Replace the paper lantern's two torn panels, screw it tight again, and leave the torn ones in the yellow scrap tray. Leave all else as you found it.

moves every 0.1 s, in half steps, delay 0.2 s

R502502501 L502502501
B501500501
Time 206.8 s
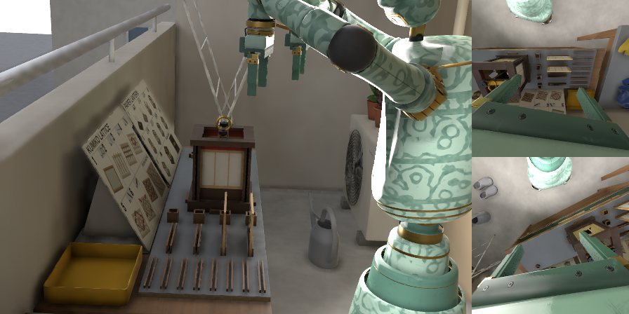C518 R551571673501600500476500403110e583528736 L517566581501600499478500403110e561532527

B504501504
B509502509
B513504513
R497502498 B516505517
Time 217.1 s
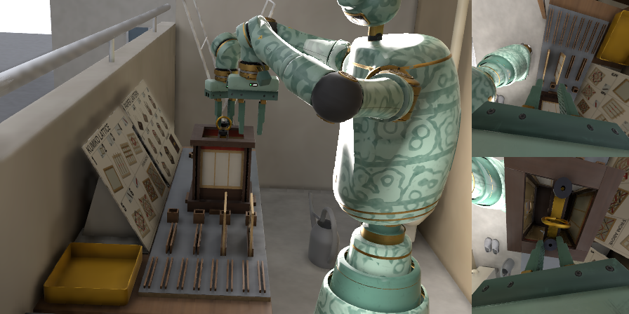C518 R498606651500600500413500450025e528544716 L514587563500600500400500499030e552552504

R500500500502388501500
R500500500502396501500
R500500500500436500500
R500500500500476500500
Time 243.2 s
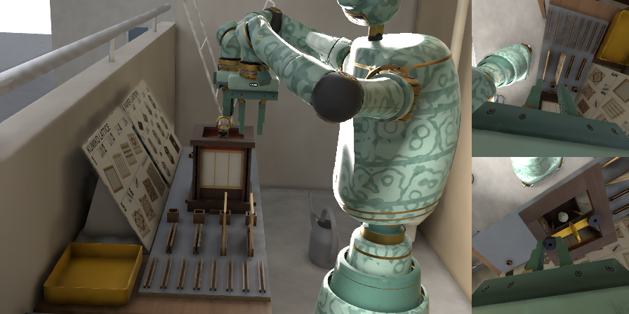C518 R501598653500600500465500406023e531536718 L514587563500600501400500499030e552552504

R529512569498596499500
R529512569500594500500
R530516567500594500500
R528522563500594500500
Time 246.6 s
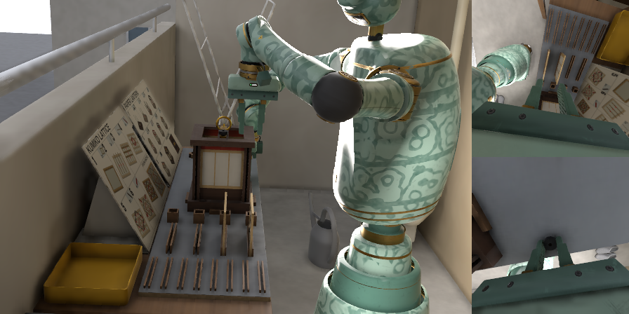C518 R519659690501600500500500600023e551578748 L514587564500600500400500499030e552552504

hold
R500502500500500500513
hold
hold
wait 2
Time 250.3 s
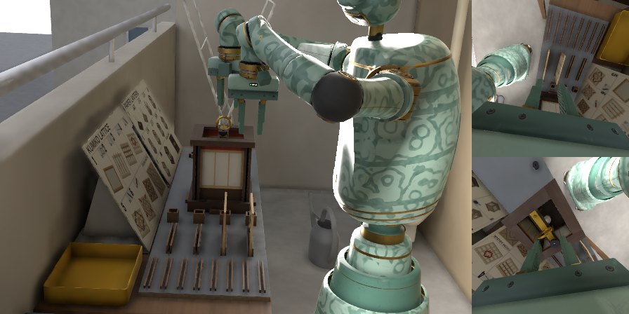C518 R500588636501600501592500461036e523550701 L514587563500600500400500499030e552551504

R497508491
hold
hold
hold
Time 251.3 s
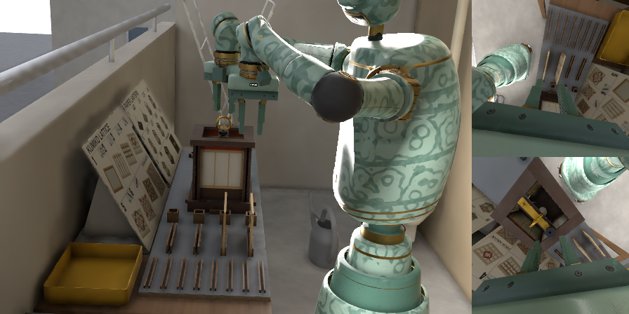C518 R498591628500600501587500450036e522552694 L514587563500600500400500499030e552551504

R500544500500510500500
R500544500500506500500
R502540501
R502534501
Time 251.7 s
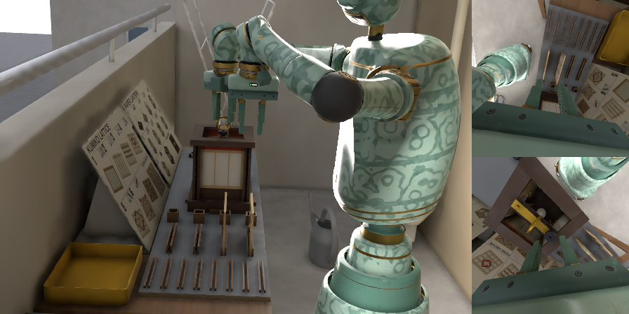C518 R498598628501600500583499444036e521557695 L514587563500600500400500499030e552552504

R500526500
R500516500
R502508501
hold
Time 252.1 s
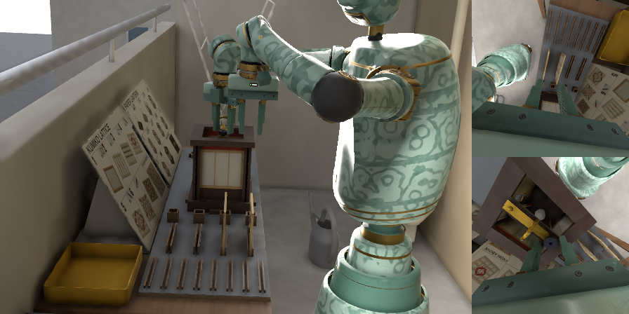C518 R498605629501600500583499444036e521562695 L514587563500600500400500499030e552552504

hold
R500500500499502502481
hold
R502502501500500500500
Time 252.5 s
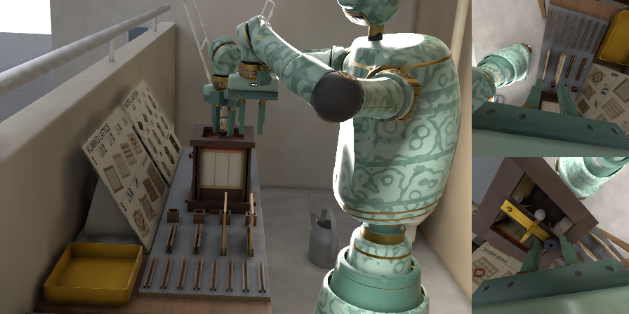C518 R498606629501600500583499444036e521563696 L514587564500600500400500499030e552551504

hold
hold
R502502501500500500490
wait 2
R502502501500454500500
R502502501502408501500
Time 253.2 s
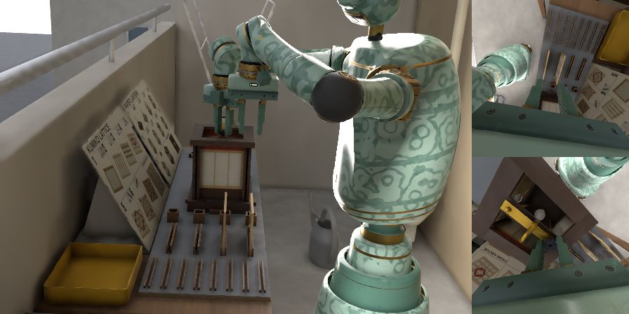C518 R498606629500600500582500443024e521563696 L514587563500600500400500499030e552552504

R500502500502390501500
R500500500500390500500e500480500
R500500500499388502500
R501500498499388502500
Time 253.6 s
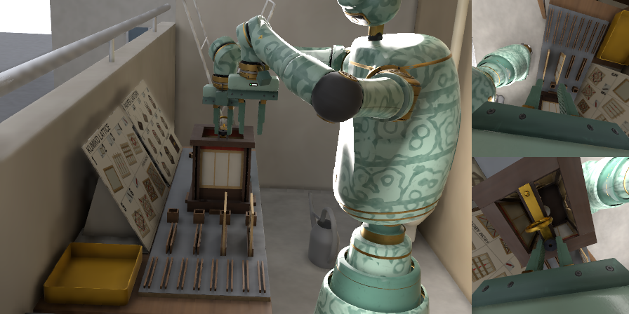C518 R498606629501600500600499494023e521559696 L514587564500600500400500499030e552551504

R501500498501388503504
R503500499501388503500
R503500499502390501500
R503500499500390500500
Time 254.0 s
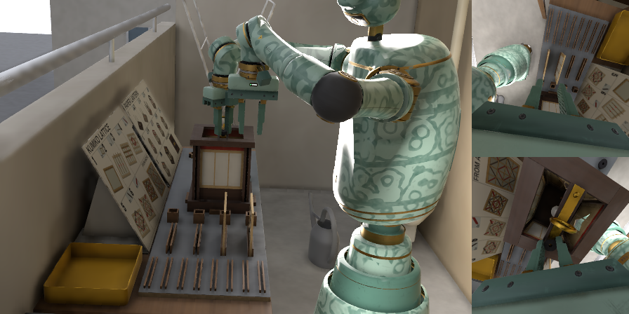C518 R498606629500600500571500570023e521554696 L514587564500600500400500499030e552552504

R503500499500388500500
R503500499500388500500
R502500501500388500500
R502500501500390500500
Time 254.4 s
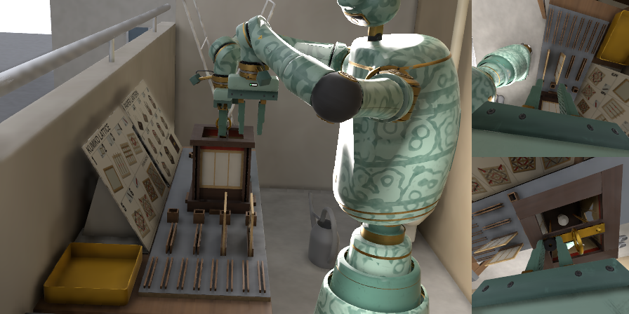C518 R497606629500600500507500600023e522550696 L514587564500600500400500499030e552552504

R502500501500390500500
R502500501499390502500
R502500501501388503500e502494501
R502500501502388501500
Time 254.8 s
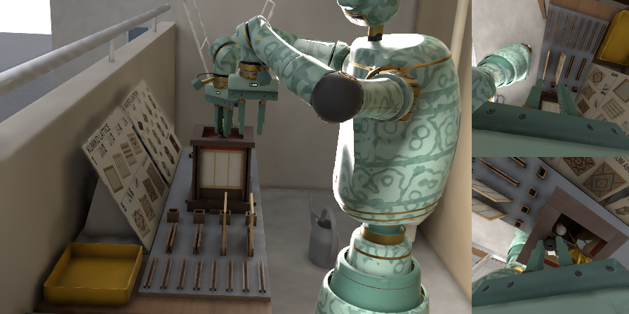C518 R498606628500600500423500564023e523546696 L514587563500600500400500499030e552552504

R502500501502390501500
R502500501500390500500
R501500503500388500500
R501500503502388501500
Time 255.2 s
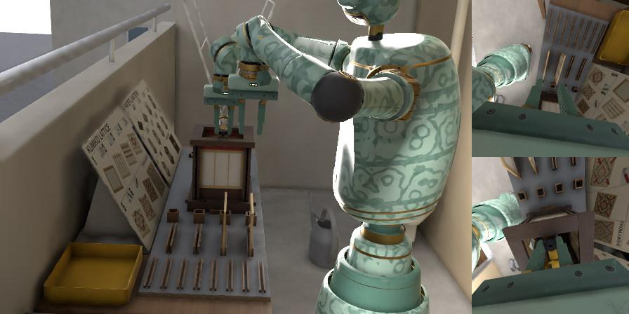C518 R498606628500600500401500486023e523544696 L514587563500600500400500499030e552551504

R499500502502390501500
R500500500500390500500
R500500500500388500500
R500500500499396502500
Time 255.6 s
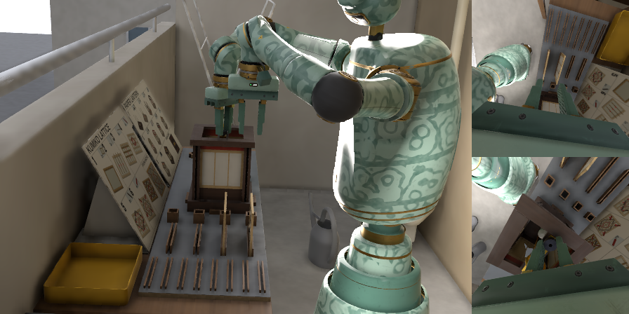C518 R498606628501600500444500417023e524541695 L514587563500600500400500499030e552551504

R500500500499434502500
hold
hold
hold
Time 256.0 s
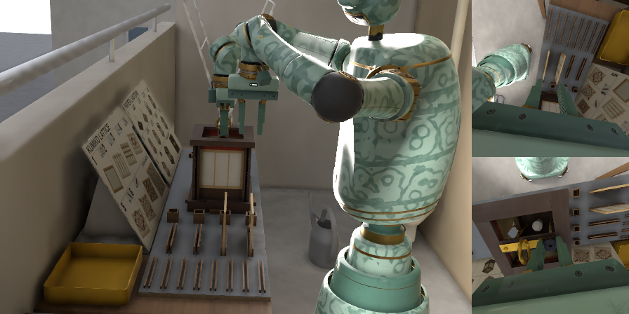C518 R498606629501600500510500401023e524540695 L514587564500600500400500499030e552551504

R500500500500498500510
R500500500500504500500
R500500500500544500500
R500502500500588500500
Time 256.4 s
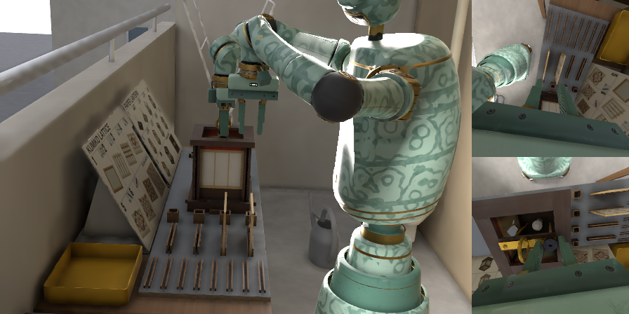C518 R498606629501600500512500401033e524540695 L514587564500600500400500499030e552551504

R502502501500608500500
R502500501499610502500
R502500501499610502500e495516504
R500502500500612500500
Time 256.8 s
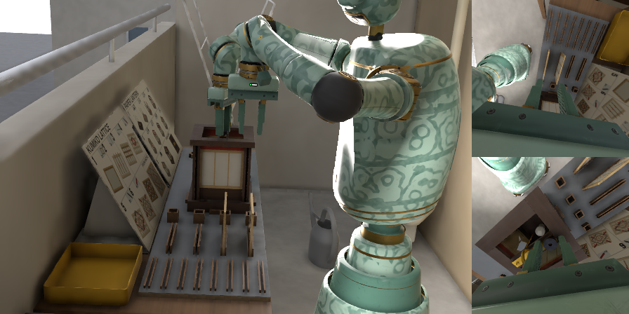C518 R498606629501600500450500413033e524540695 L514587563500600500400500499030e552551504

R500502500500612500500
R500502500500610500500
R503502499498610499500
R502502501498612499500
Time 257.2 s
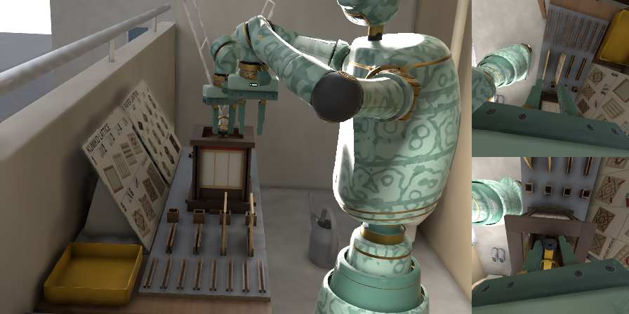C518 R498605629500600500405500469033e523543695 L514587564500600500400500499030e552552504

R502502501500612500500
R500502500500610500500
R502502501500610500500
R502502501500612500500
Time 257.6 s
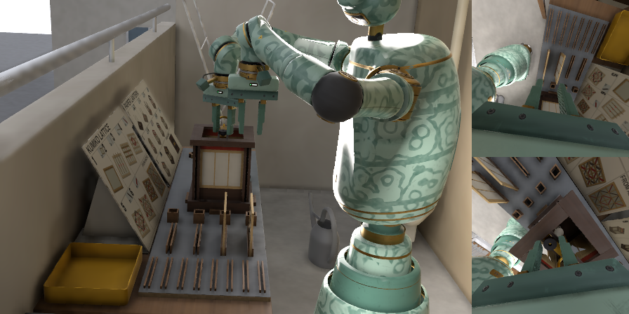C518 R498605629500600500419500558033e523546696 L514587564500600500400500499030e552552504

R502502501500612500500
R501500498500610500500
R501502498500610500500
R500502500500610500500
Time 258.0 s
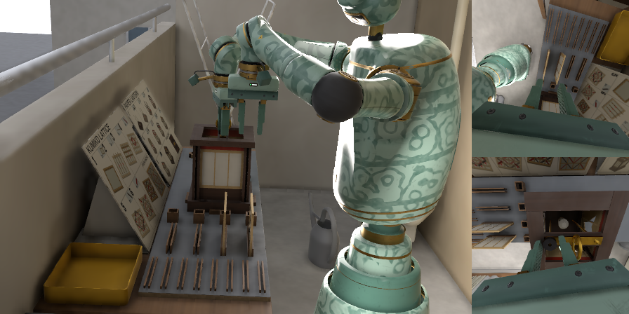C518 R498605629500600500489500599033e522549696 L514587564500600500400500499030e552552504

R502502501500612500500e497524501
R502502501500612500500
R502502501500610500500
R502502501501612498500
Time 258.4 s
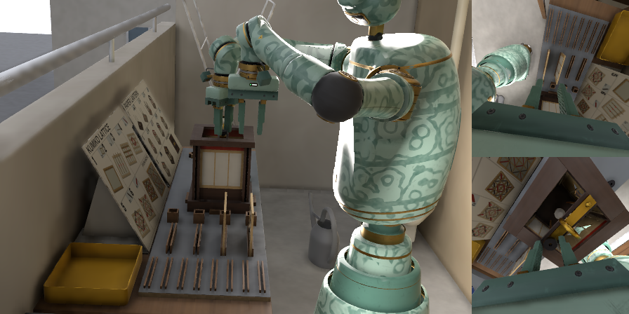C518 R498605629500600500566500575033e522553696 L514587563500600500400500499030e552551504

R503502499498612499500
R501502498500610500500
R500502500500610500500
R502502501500604500488
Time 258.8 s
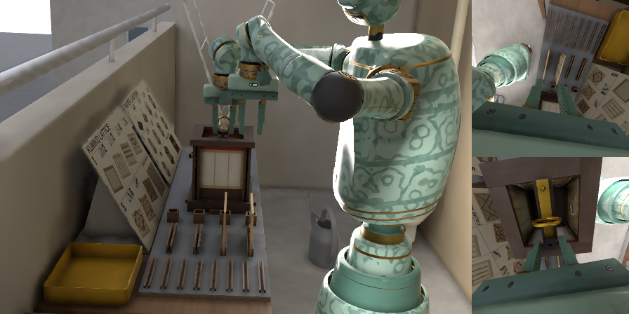C518 R498605629500600500600500501033e521557696 L514587563500600500400500499030e552551504

R502502501500566500500
R502502501500518500500
R500502500500458500500
R500502500500412500496
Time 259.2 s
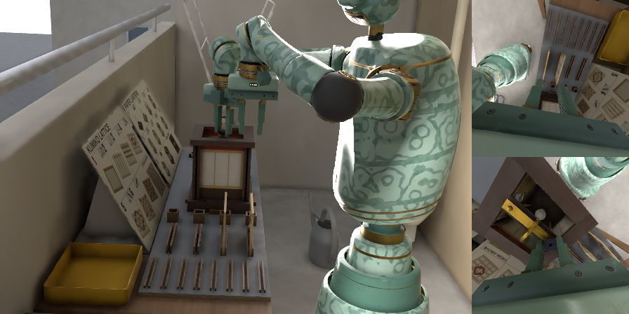C518 R498605629500600500583500444024e521561696 L514587564500600500400500499030e552551504

R500500500500392500500
R500500500500390500500
R502500501502388501500e502480501
R502500501501388503500
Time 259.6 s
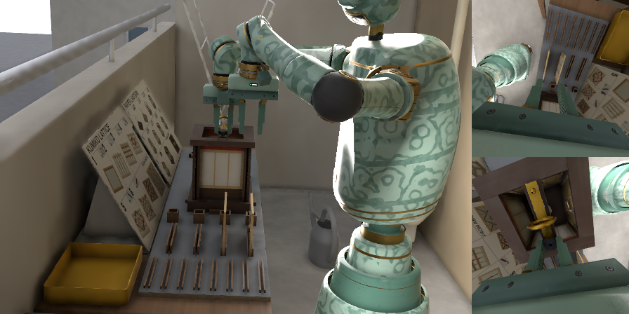C518 R498605629501600500600499504024e521558696 L514587564500600500400500499030e552551504

R500500500499388502500
R500500500500390500500
R502500501502390501500
R502500501501388503500
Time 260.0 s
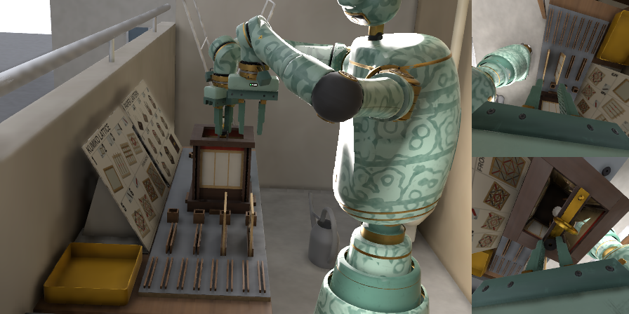C518 R498605629500600500564500577024e522554696 L514587564500600500400500499030e552551504

R502500501501388503500
R502500501500388500500
R502500501500390500500
R502500501502390501500
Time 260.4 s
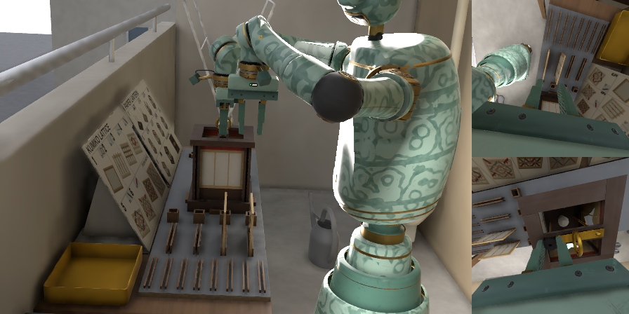C518 R498605629499600500485500599024e522549696 L514587563500600500400500499030e552551504

R502500501502388501500
R502500501500388500500
R502500501500390500500e501492498
R502500501502390501500
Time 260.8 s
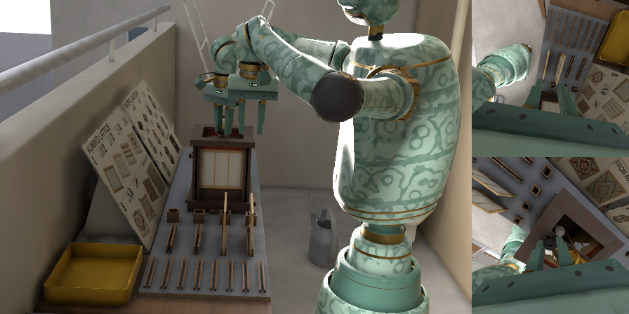C518 R498605629500600500417500555023e523545696 L514587563500600500400500499030e552551504

R502500501502390501500
R502500501500388500500
R500500500500388500500
R500500500500390500500
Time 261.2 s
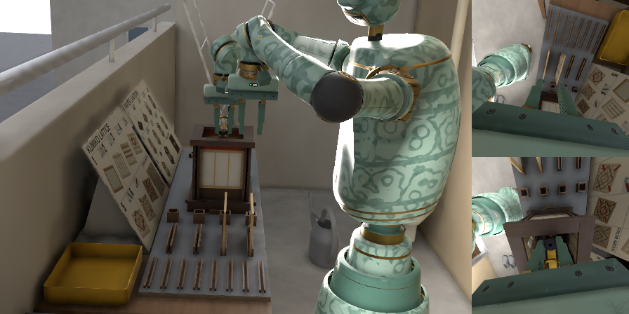C518 R498605629500600500403500476023e523543696 L514587563500600500400500499030e552552504

R500500500500390500500
R500500500500388500500
R500500500501388503500
R500500500501396503500
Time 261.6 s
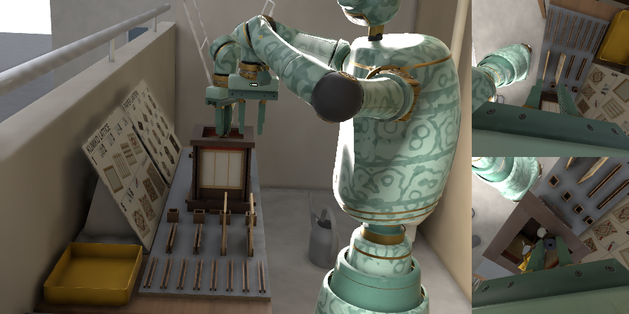C518 R498605629501600500453500412023e524541695 L514587564500600500400500499030e552552504

R500500500500434500500
hold
hold
hold
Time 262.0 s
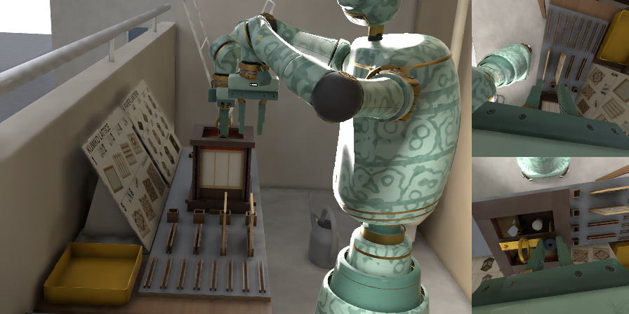C518 R498605629501600500511500401024e524539695 L514587564500600500400500499030e552552504

R500500500500498500510
R500500500500504500500
R502502501500546500500
R503502499500588500500
R503502499500606500500e497514505
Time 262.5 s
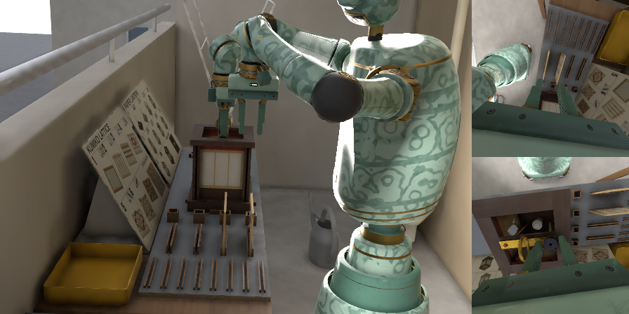C518 R498605629501600500511500401033e524539694 L514587563500600500400500499030e552552504

R500502500500610500500
R502504501500612500500
R502502501499612502500
R500502500499612502500
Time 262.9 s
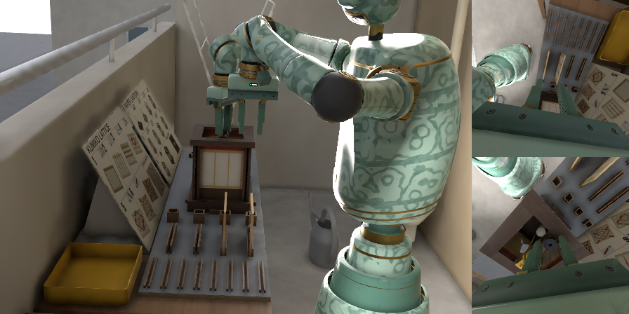C518 R498605629501600500442500419033e524541695 L514587563500600500400500499030e552551504

R500502500500610500500
R500502500498610499500
R502502501498612499500
R502502501500612500500
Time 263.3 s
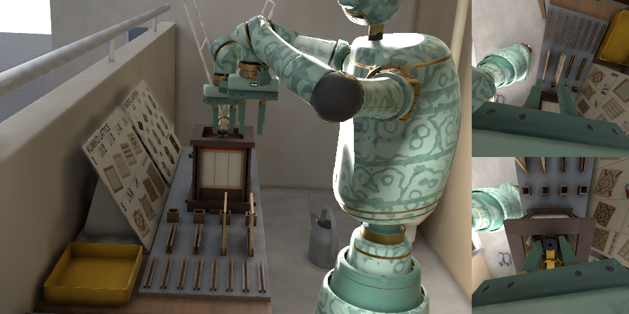C518 R498605629500600500401500489033e523543695 L514587564500600500400500499030e552551504

R502502501500610500500
R501500498500610500500
R502502501500610500500
R502502501500610500500
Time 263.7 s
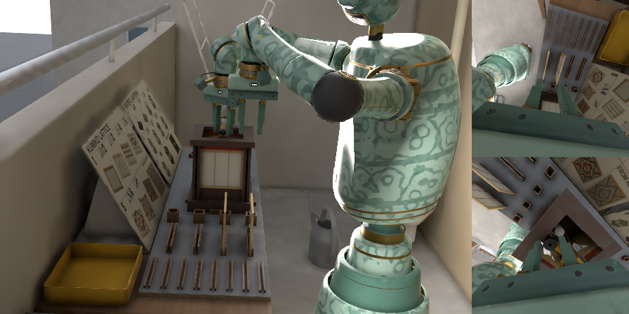C518 R498605629500600500425500567033e523546696 L514587563500600500400500499030e552551504

R502502501500610500500e496522502
R500502500500612500500
R500502500500612500500
R500500500500610500500
